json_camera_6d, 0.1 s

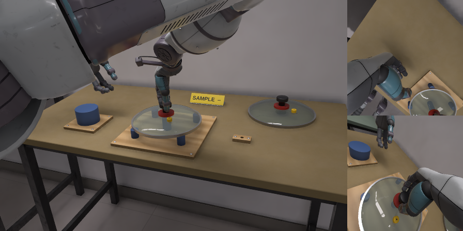R -29 -45 1066, 6 91 42, -14 -41 90, 43, tips 21 26 153, 34 89 154, 9 90 154. L -248 -132 1196, 70 68 -20, 42 -63 -65, 43, tips 21 -27 153, 30 -89 155, 6 -90 154. Camera 525, -5 -90 -42
{"right": {"position": [-0.029, -0.045, 1.066], "rotation": [-0.989, 0.112, -0.101, -0.139, -0.408, 0.902], "gripper": 0.043, "thumb": [0.021, 0.026, 0.153], "index": [0.034, 0.089, 0.154], "middle": [0.009, 0.090, 0.154]}, "left": {"position": [-0.248, -0.132, 1.196], "rotation": [0.573, -0.375, 0.729, 0.421, -0.628, -0.654], "gripper": 0.043, "thumb": [0.021, -0.027, 0.153], "index": [0.030, -0.089, 0.155], "middle": [0.006, -0.090, 0.154]}}

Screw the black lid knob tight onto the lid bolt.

{"right": {"position": [-0.029, -0.046, 1.066], "rotation": [-0.949, 0.177, -0.263, -0.312, -0.386, 0.868], "gripper": 0.044, "thumb": [0.021, 0.025, 0.153], "index": [0.034, 0.089, 0.154], "middle": [0.009, 0.090, 0.154]}, "left": {"position": [-0.248, -0.133, 1.196], "rotation": [0.573, -0.375, 0.729, 0.421, -0.628, -0.654], "gripper": 0.042, "thumb": [0.022, -0.027, 0.153], "index": [0.030, -0.089, 0.155], "middle": [0.006, -0.091, 0.154]}}
